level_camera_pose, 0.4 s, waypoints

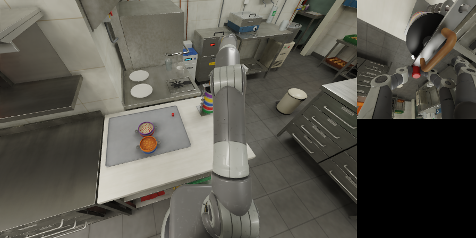R 315 556 820, 21 94 26, -67 -5 74, 13, tips 0 -20 175, 30 95 177, 0 16 178, -30 94 176. Base. Camera 1689, 0 77 64, 100 0 0
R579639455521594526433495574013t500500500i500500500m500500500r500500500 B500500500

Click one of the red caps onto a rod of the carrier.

R579635455522594527433494574022t500494499i500499500m500505500
